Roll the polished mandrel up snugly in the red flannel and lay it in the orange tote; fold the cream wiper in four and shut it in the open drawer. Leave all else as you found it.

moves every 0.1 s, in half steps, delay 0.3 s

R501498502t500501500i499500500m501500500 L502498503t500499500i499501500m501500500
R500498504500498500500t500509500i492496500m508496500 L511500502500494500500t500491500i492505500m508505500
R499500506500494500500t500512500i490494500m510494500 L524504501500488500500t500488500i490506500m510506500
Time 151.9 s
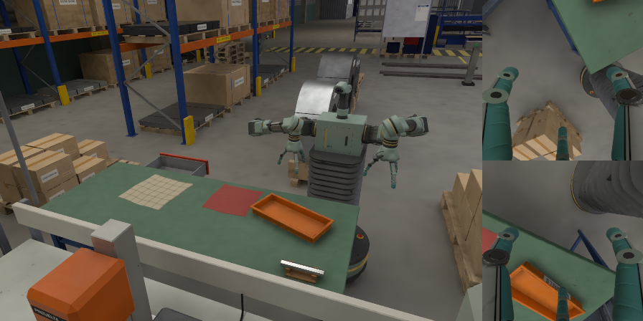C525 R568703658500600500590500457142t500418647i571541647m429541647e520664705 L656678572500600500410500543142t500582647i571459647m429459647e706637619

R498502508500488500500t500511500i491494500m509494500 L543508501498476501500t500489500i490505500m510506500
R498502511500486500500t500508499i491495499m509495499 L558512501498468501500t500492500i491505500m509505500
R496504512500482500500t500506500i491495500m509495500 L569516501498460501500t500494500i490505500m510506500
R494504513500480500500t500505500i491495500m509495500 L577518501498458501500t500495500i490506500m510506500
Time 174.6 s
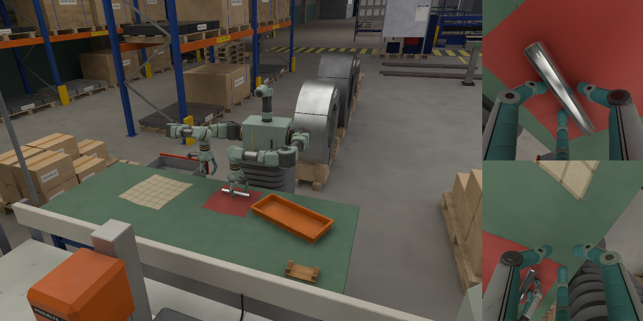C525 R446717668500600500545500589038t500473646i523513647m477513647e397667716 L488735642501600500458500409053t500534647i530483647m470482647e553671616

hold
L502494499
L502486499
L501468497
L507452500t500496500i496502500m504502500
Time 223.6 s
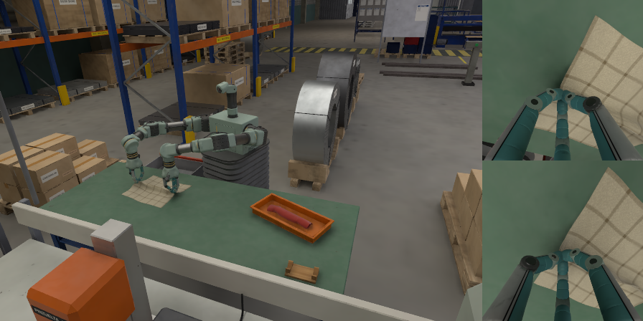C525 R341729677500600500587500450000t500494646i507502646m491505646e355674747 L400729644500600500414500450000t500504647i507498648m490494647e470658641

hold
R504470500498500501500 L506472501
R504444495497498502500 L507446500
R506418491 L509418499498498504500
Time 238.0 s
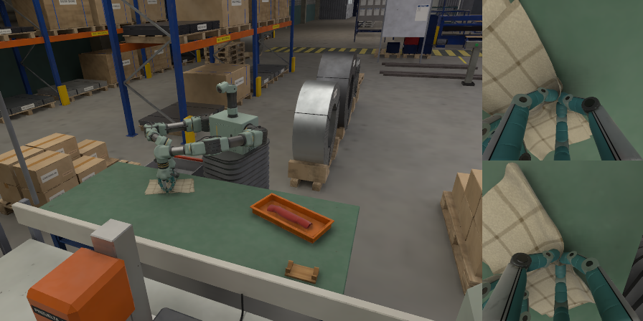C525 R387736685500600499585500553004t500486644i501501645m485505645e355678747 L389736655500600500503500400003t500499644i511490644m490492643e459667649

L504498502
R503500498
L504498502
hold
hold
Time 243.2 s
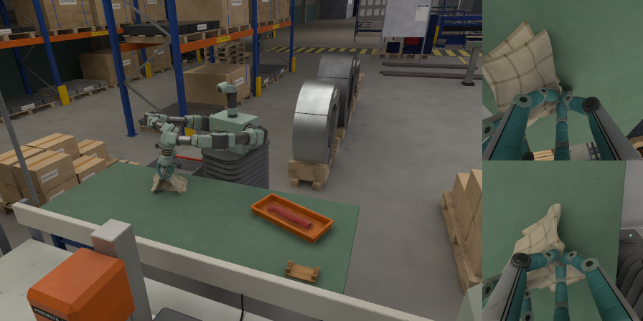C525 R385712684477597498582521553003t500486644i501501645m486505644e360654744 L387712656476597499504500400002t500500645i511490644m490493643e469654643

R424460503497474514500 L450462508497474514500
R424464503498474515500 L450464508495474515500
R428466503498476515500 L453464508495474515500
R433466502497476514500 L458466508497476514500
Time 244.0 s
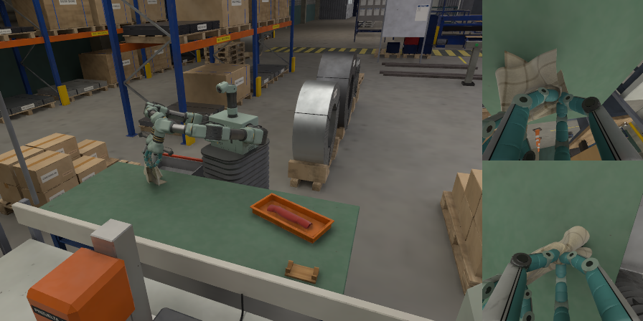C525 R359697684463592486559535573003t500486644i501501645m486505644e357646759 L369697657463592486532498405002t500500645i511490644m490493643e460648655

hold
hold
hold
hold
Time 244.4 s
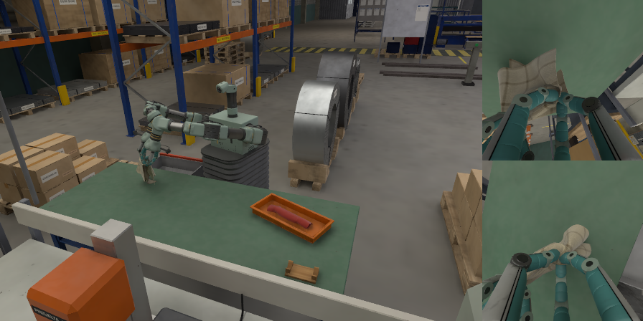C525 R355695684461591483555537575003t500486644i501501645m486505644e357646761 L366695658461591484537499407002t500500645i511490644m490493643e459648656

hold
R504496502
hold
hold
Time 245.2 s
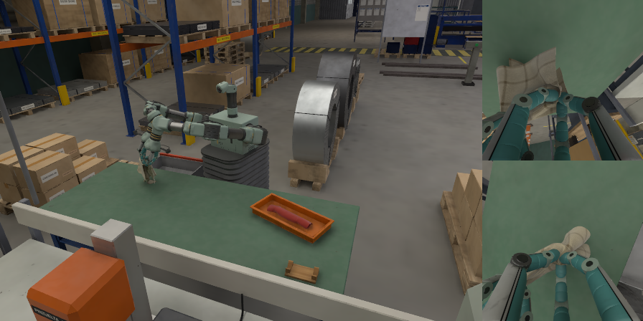C525 R355695684461591483555537575003t500486644i501501645m486505644e357646761 L366695658461591484537499407002t500500645i511490644m490493643e459648656

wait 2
B500500499
B500500494
B500500484
B500500472
B500501460
B501501451
B501501442
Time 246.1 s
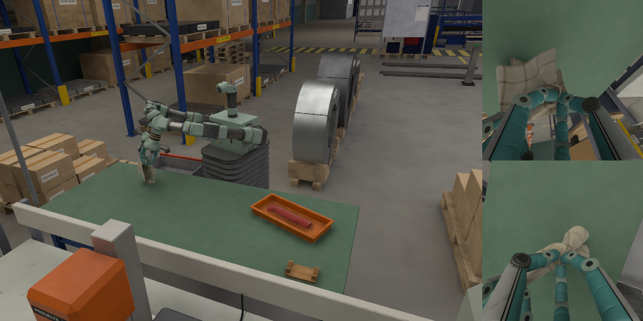C525 R353695688461591485557537573003t500486644i501501645m486505644e358646767 L363695661460591485534499406002t500500645i511490644m490493643e454648658

R504498500 B501501435
B500501429
B500501425
B501501421
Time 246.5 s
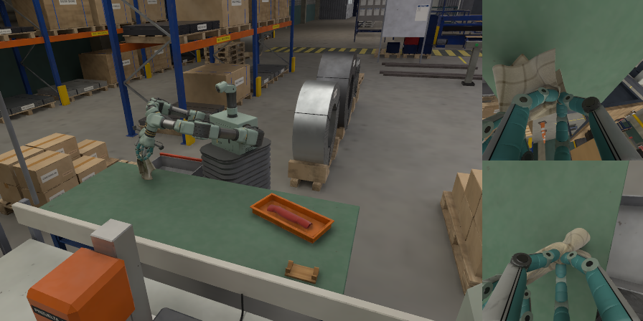C525 R344695710459591491568537564003t500486644i501501645m486505644e362646788 L351695681459591491519499402002t500500645i511490644m490493643e439648664

B501501420
B501501421
B500501423
B500501426
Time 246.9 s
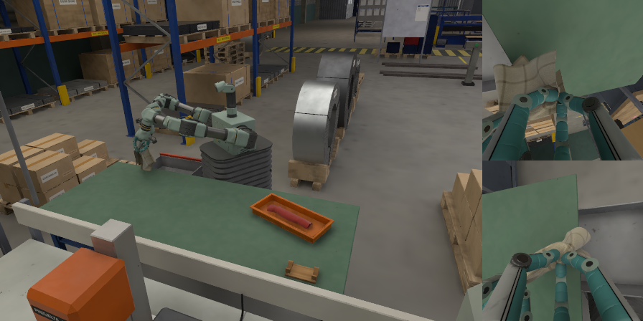C525 R339695743458591500580537547003t500487644i501501645m486505644e373646816 L338695714458591501496499400002t500500645i511490644m491493643e420648678

B501501432
B501501439
B500501447
B500501457
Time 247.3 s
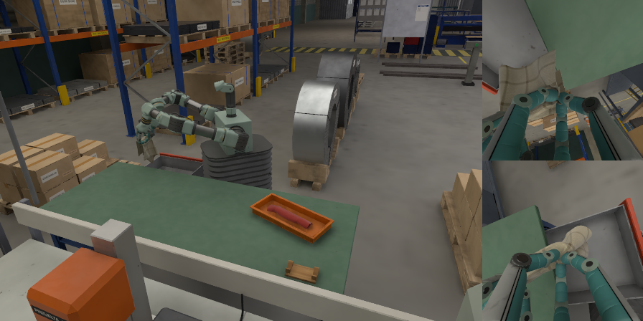C525 R340695777459591510589537527003t500487644i500501645m486505644e390646839 L333695749459591510474499403002t500500645i511490644m491493643e405648694

R503496498m529487479 B500501467
B500500478
B500500489
hold
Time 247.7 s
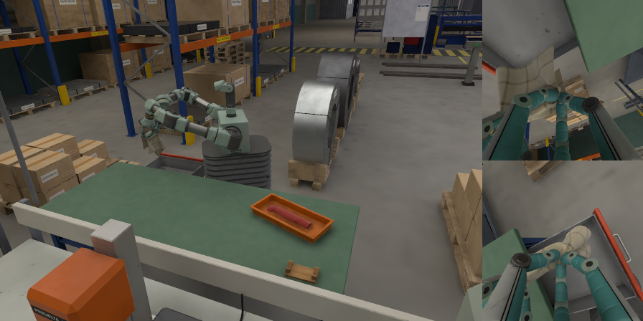C525 R346695798461591516592537514003t500487644i500501645m486505644e403646851 L334695771461591516460499408002t500500645i511490644m491493643e398648705

hold
hold
hold
hold
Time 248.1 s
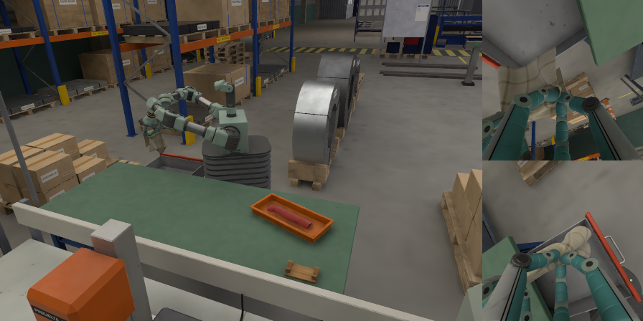C525 R347695802461591517592537511003t500487644i500501645m486505644e405646853 L335695776462591517457499410002t500500645i511490644m491493643e397648707

hold
hold
hold
hold
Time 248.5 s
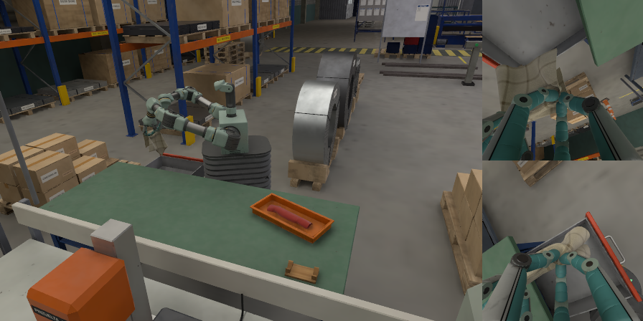C525 R347695802461591517592537511003t500487644i500501645m486505644e405646853 L335695776462591517457499410002t500500645i511490644m491493643e397648707

hold
hold
hold
hold
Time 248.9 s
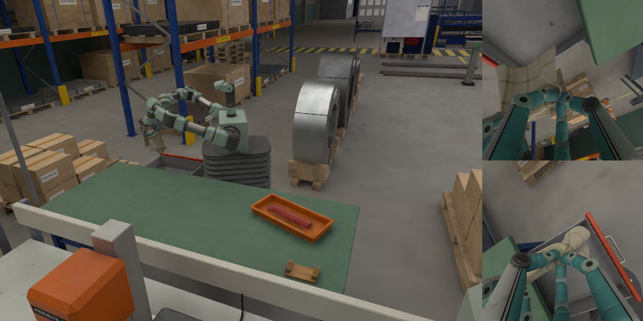C525 R347695802461591517592537511003t500487644i500501645m486505644e405646853 L335695776462591517457499410002t500500645i511490644m491493643e397648707

hold
hold
R500520500 L500520500
R496546500 L496546500
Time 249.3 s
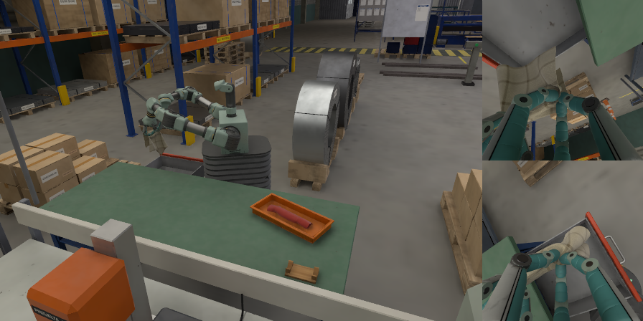C525 R347695802461591517592537511003t500487644i500501645m486505644e405646853 L335695776462591517457499410002t500500645i511490644m491493643e397648707

R489578505501500502500 L490578504501500502500
R485598507 L487598506
R485612510502500503500 L486614509502500503500
R486618509 L486620509
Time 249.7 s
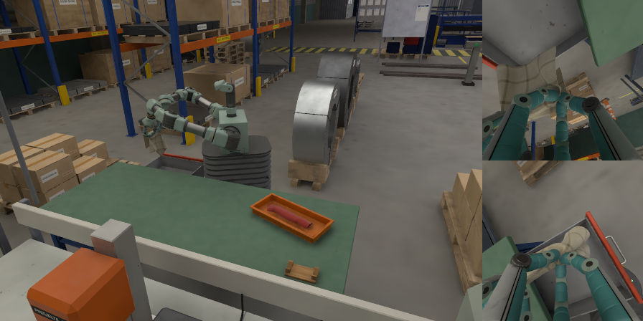C525 R346700802461591517592537511003t500487644i500501645m486505644e403650854 L334700776462591517457499410002t500500645i511490644m491493643e396653707

R486620509502500503500 L486620509502500503500
R486622509 L486620509
R493622504500500500500 L493622504500500500500
R506618498498500497500 L506620498498500497500
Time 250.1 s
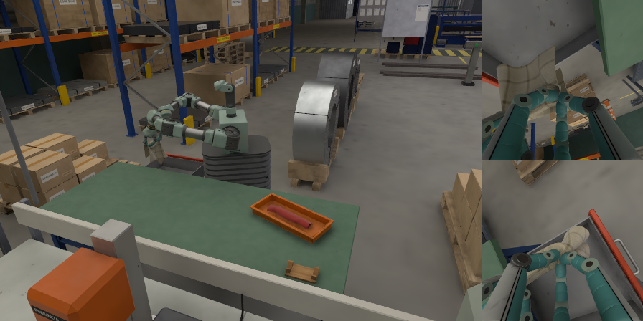C525 R343721804460590518592538512003t500487644i500501645m486505644e400663855 L331721778460590518457499410002t500500645i511490644m491493643e393666708

R534606486494500490500 L535606485494500490500
R563590472492500484500 L562588470493500485500
R588568459493500485500 L588568456493500485500
R601552450 L601552450
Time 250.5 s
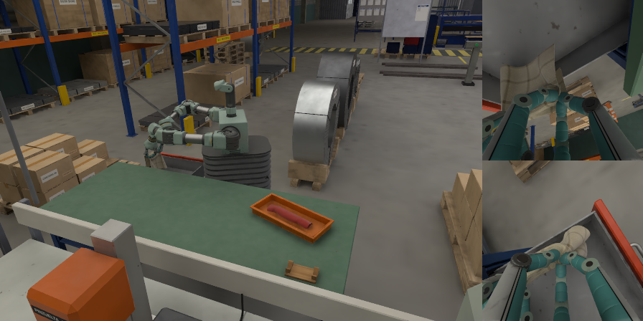C525 R342743805461590518592537511003t500487644i500501645m486505644e398677855 L330743779461590517458499409002t500500645i511490644m491493643e392680710

R599544451498500497500 L601546450
R593546456 L594548457
R581552463 L583554462
R574556467 L574556467499502498500
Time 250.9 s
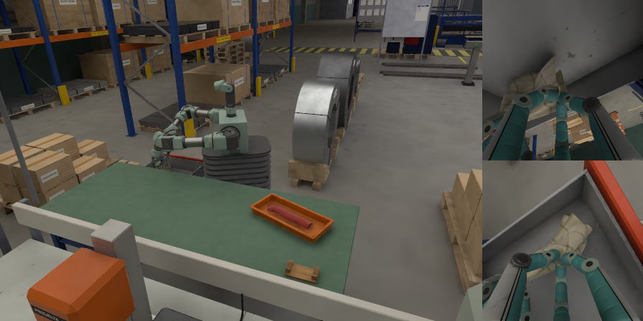C525 R358756798468594514595531510003t500487644i500501645m486505644e397684853 L346756772468594514457499409002t500500645i511490644m491493643e391684698

R566556470 L565556468
R558552473 L558552473
R552548474 L552548474
R547544477e492534472 L547544477
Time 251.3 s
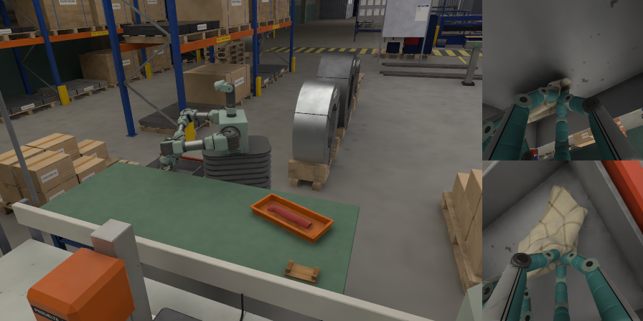C525 R372766792468594514595530510003t500487644i500501645m486505644e396691849 L360766765468594514457499410002t500500645i511490644m491493643e392689691

R540534482e489518471 L540534482
R534524486i473483474m528487480e488504474 L534524486i474518480m522514483
R522510491t500514492i483489483m521491486e491498482 L520510490t500488490i481514487m515511489
Rt500501499i503500497m506500497e495494492 L512502493t500507499i496505498m501503499
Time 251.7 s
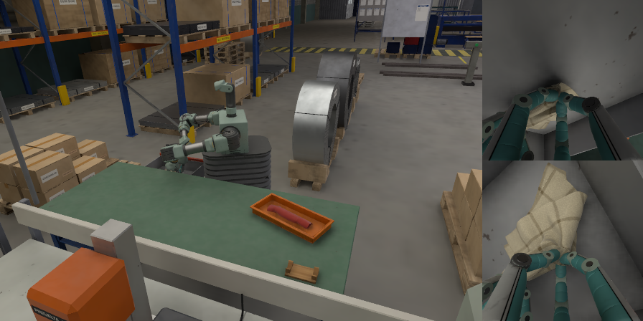C525 R381775787468594514595530510003t500487644i500501645m486505644e394698844 L369776761468594514457499410002t500500645i511490644m491493643e393695687

R507498496t500492502i518509501m495506502 L507500496t500520501i507499502m491496503
R505498497t500490503i520510502m493507503 L507498496t500521502i509496503m489493504
R507496496t500490502i519510502m491506503 L508496497t500518502i511494503m489493504
R507496496t500496501i508505502m495503502 L507494496t500507501i506497502m495497502
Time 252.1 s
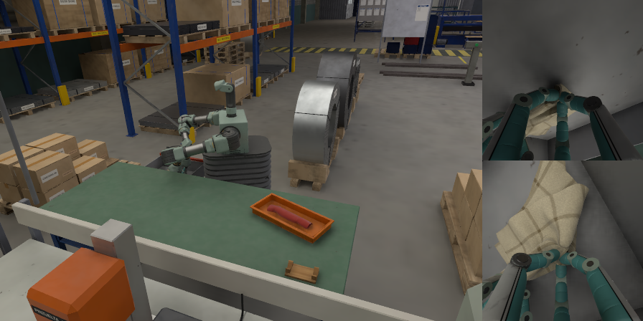C525 R385778786468594514595530510006t500485644i503503644m487506644e393697842 L373778759468594514457499410004t500506645i511493644m490495643e393696686

Ri502501501m498501500 Lt500501500i502499500
R503496498t500501500 L503496498t500498500
Li499500500
hold
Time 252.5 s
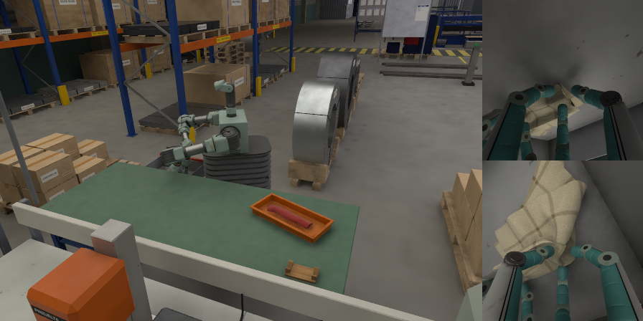C525 R386778785469594514595530510032t500476647i521512646m480512647e392697841 L374778759469594514457499410032t500525647i521488647m479488647e393696686

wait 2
R503482498 L503482498
R503464498 L503462498e495470496
R503436498 L505434497e493448493
R504416500 L505412497
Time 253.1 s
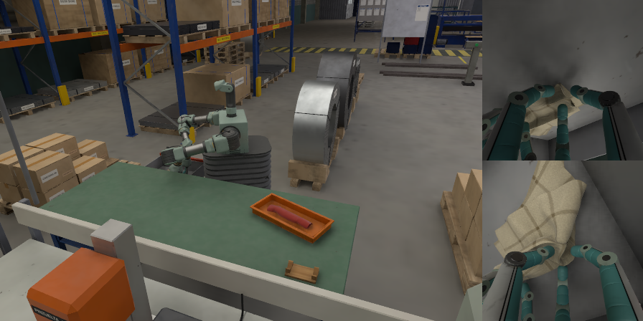C525 R386777785469594514595530510031t500477647i520512647m480512647e392696841 L374777759469594514457499410030t500523647i520488647m480488647e393696686

R503396505 L506392494
R498390515499500498500 L505380490
R487404536487496494500 L509376480
R477428557473494491500e580464631 L508378471e510412463
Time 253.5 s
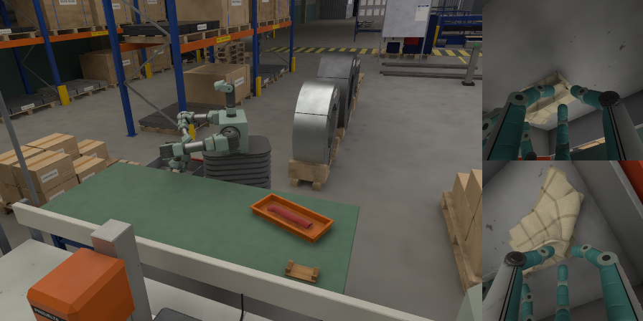C525 R386764786468594514595530510031t500477647i520512647m480512647e392687842 L374763758468594514457499410030t500523647i520488647m480488647e392685684

R469450579462494489500 L509390466e514420463
R462460590459494488500 L507402467e517430459
R460468594459494488500 L507422470e516446466
R458470595460492490500t500505500i496498500m503498500 L504440476e513462473
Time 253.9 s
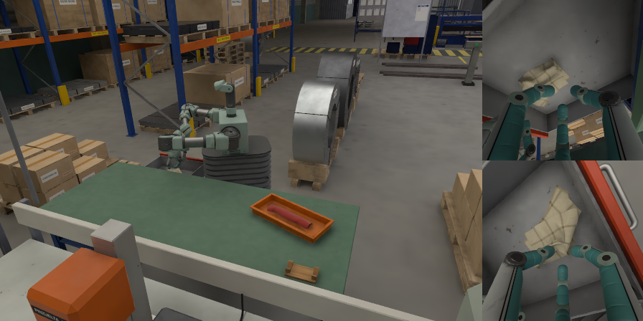C525 R382750794473596500596527509031t500477647i520512647m480512647e404679862 L375742754468594514457499410030t500523647i520488647m480488647e394669678

R458476595460492490500i495497500m504497500 L504464483
R459480599461494494500t500505500i495497500
R461492603461496501500t500505500i495497500m504497500
R465502602461498510500t500505500i495497500m504498500
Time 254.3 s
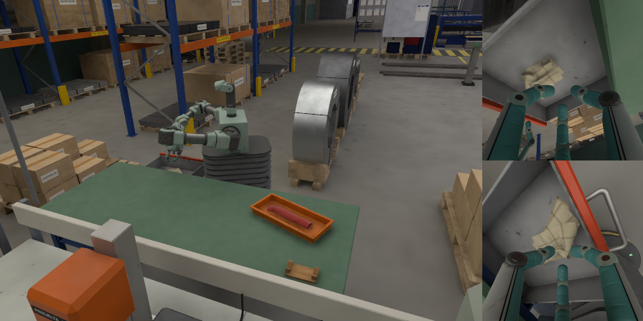C525 R375745811481595475598521507025t500480647i518510647m481511647e426680882 L376730750468594514457499410030t500523647i520488647m480488647e396661673

R468510596465498515500t500505500i495497500m505498500 L502498499
R472510586470500516500t500505500i495497500m505498500
R478510570475500513500t500505500i495497500m505497500
R484506553480500510500t500505500i494497500m505497500
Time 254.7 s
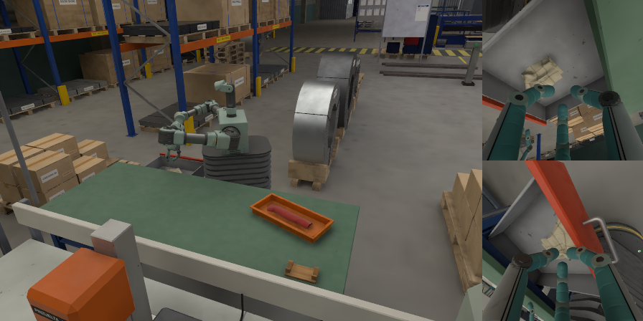C525 R367744829479585452597525503013t500486647i512507647m486508647e441683890 L376730750469594514457499410030t500523647i520488647m480488647e397661672

R490502530t500506500i494497500m505497500
Rt500505500i495497499m505497500
Rm505497500
Rt500505497i493496496m505497497
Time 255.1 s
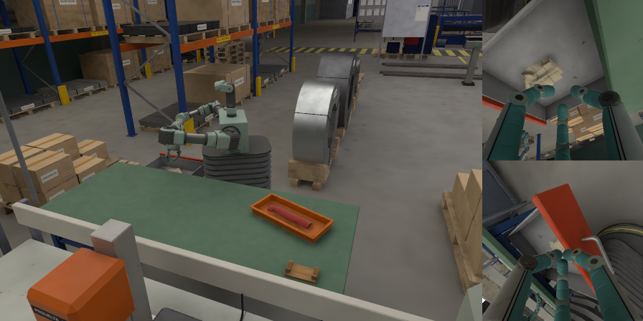C525 R363746839474577442595532499001t500492647i507504648m491505647e445685891 L376730750469594514457499410030t500523647i520488647m480488647e397661672

Rt500506497m506497496
hold
R501498494i493495496m506496497
R500496474504500500500m506496497
R495496447510500496500
R489492412516500492500e441494478
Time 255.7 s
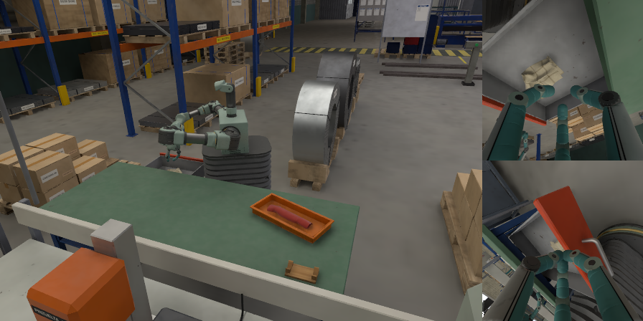C525 R363746840474577441595532499000t500494647i506504648m493504647e445685891 L376730750469594514457499410030t500523647i520488647m480488647e397661672

R484492389521500492500i493496496e420490467
R484490373522500491500
R484492370524500490500t500505497
R485490375522500491500i494496496
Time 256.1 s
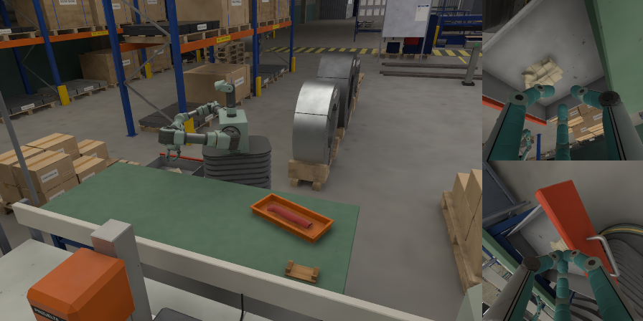C525 R362746829476581447596529501000t500493647i506504648m493504647e437684888 L376730750468594514457499410030t500523647i520488647m480488647e397660672

R486492388521500492500
R490492409516500492500
R494494430513500494500t500504498
R498496459
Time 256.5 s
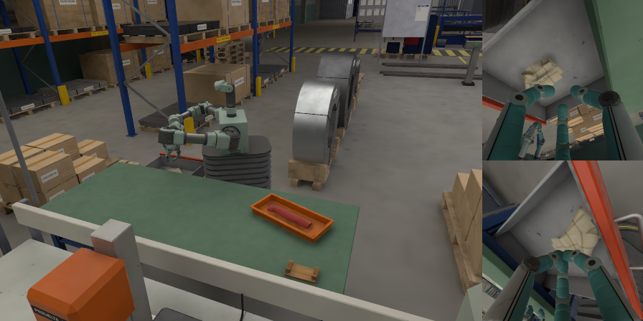C525 R359745807482589459597523506000t500493647i506504648m493504647e419682877 L376730750469594514457499410030t500523647i520488647m480488647e396660673

Ri494497497
hold
hold
R498510489505502497500t500502498i496498497m504498497
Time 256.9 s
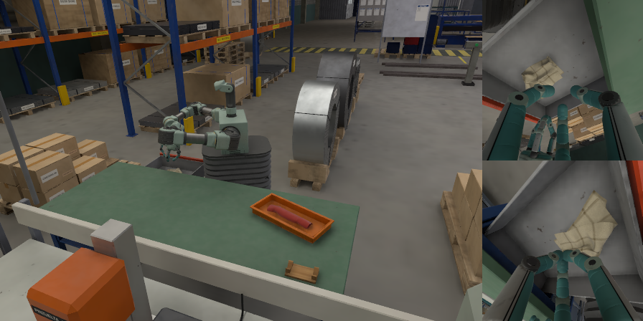C525 R358745796484593465598519507000t500493647i506504648m493504647e411680870 L376730750469594514457499410030t500523647i520488647m480488647e396660673

R491526478511502495500t500492499i505503499m495503499
R483544466518502491500t500484499i515509499m486508499
R479554459522502491500t500480500i518511500m484509500
R476566451526502488500i514508500
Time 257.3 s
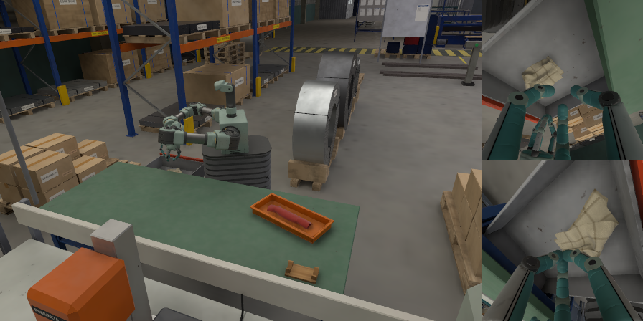C525 R357746795485593467598518507000t500493647i506504647m493504647e408681868 L376730750468594514457499410030t500523647i520488647m480488647e396660673

R474572448526502488500e427514392
R474572448526502488500t500498500e434518388
R476566451524502490500
R482556460522502491500
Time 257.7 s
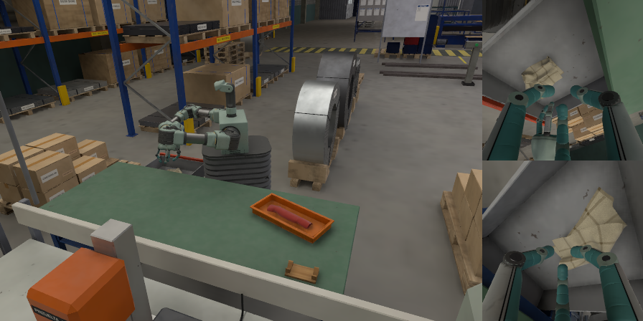C525 R353757788491598480599510508036t500473646i522514647m478513647e397683853 L376730750469594514457499410030t500523647i520488647m480488647e396660673

R486550466519502493500t500501500i500499500
R491540478514502496500
R495536484508502497500
R498532494
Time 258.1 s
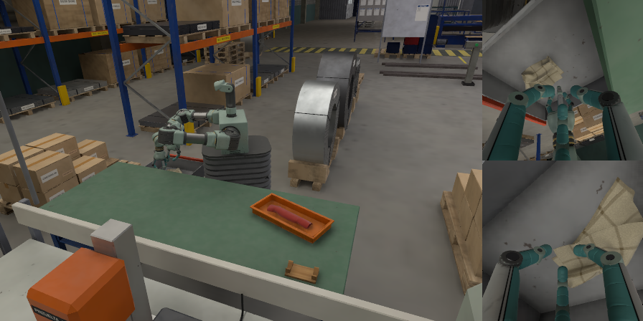C525 R349769780498600495600502507039t500472646i524515646m477513647e389687835 L376730750469594514457499410030t500523647i520488647m480488647e396660673

R501532497
R502528499
R502524499
hold
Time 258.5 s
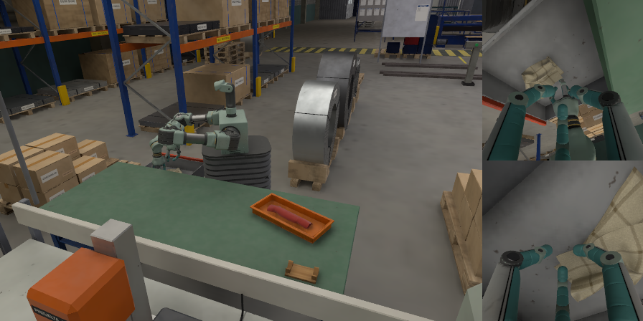C525 R348776778500600500600500506038t500473646i524514646m477513647e387691830 L376730750469594514457499410030t500523647i520488647m480488647e396660673

hold
R502498499
hold
hold
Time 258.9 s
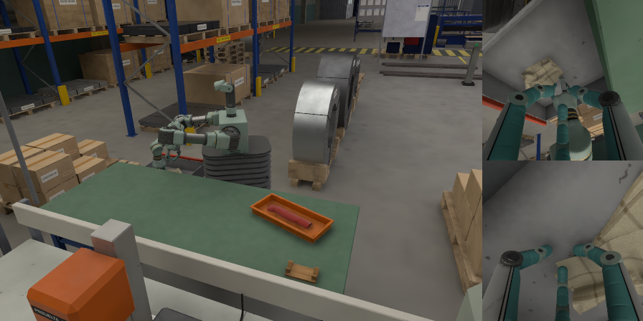C525 R348781778500600500600500506038t500473646i524514646m477513647e388693829 L376730750469594514457499410030t500523647i520488647m480488647e396660673

hold
hold
R501498502
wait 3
R502500499
R502502499
hold
R503502501
hold
Rm498501501
hold
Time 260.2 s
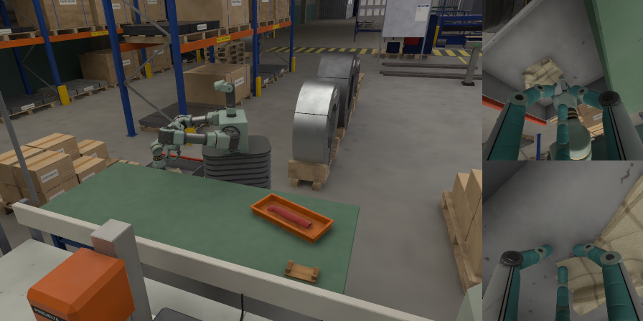C525 R348781778500600500600500506038t500473646i524514646m477513646e388693829 L376730750469594514457499410030t500523647i520488647m480488647e396660673

hold
R497500502
R490500504
R482500505
R477500505m498500501
R474500504
R474500504
